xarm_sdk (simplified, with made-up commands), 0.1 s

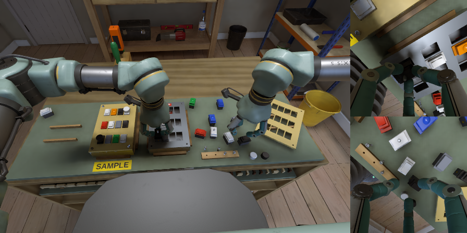R 394 -249 111, 0 1 -100, 33 -94 -1, 38, tips 0 -27 147, 23 14 147, -23 13 146. L 418 32 98, 6 -1 -100, 100 -1 6, 18, tips 0 15 145, 17 -9 146, -15 -9 145. Base. Head -4 52. Camera 101 -7 581, 61 -4 -79, -7 -100 0
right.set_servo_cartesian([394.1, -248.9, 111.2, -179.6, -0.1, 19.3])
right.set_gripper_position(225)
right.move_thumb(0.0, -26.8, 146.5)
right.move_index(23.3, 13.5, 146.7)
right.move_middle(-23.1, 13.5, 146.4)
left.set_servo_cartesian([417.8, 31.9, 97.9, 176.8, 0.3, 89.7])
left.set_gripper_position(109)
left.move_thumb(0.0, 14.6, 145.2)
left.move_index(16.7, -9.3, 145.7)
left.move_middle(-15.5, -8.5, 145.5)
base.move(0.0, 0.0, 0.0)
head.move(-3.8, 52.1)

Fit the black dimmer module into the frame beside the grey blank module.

right.set_servo_cartesian([391.2, -276.8, 99.2, -180.1, 0.1, 11.3])
right.set_gripper_position(223)
right.move_thumb(0.0, -26.1, 146.7)
right.move_index(22.7, 13.3, 146.6)
right.move_middle(-22.4, 13.6, 146.3)
left.set_servo_cartesian([417.8, 32.0, 98.0, 176.8, 0.4, 89.7])
left.set_gripper_position(20)
left.move_thumb(0.0, 10.0, 143.2)
left.move_index(6.3, -4.9, 141.1)
left.move_middle(-4.3, -5.1, 140.3)
base.move(-0.1, 0.1, 0.0)
